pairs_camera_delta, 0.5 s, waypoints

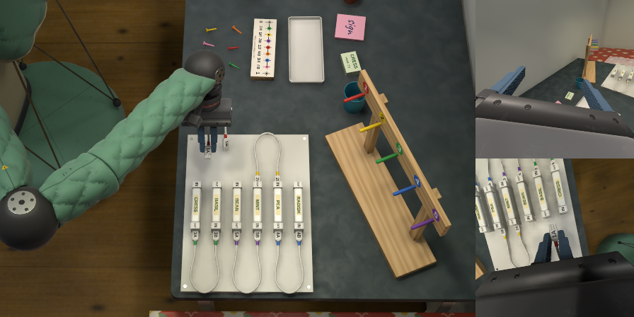R -69 -29 1779, 1 78 63, -100 -1 3, 15. L 156 -576 1798, 70 67 -25, -68 73 6, 110. Camera 1702, -3 -43 -90

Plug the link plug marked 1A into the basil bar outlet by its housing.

R: position x=+0 y=+0 z=+0 grip=-14 | L: position x=+0 y=+0 z=+0 rotation rx=-0.1 ry=+0.0 rz=+0.0
